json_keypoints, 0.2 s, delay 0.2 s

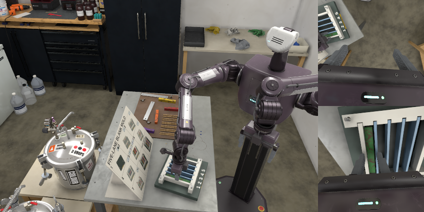R 594 -173 74, 0 0 -100, -94 -33 0, 29. L 512 123 404, 0 0 -100, 0 100 0, 110. Base. Camera 1259 277 1162, -59 -51 -62, -65 76 -1
{"right": {"points": [594.1, -172.3, 193.9, 617.3, -164.6, 73.9, 571.2, -180.8, 73.9]}, "left": {"points": [511.7, 123.3, 523.5, 511.6, 188.5, 403.6, 511.5, 58.5, 403.5]}, "base": [0.0, 0.0, 0.000]}

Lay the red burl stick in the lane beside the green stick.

{"right": {"points": [581.8, -183.8, 202.3, 606.2, -175.4, 82.3, 557.3, -192.8, 82.4]}, "left": {"points": [511.7, 123.7, 523.5, 511.6, 188.8, 403.6, 511.6, 58.8, 403.5]}, "base": [-0.1, -0.1, 0.000]}
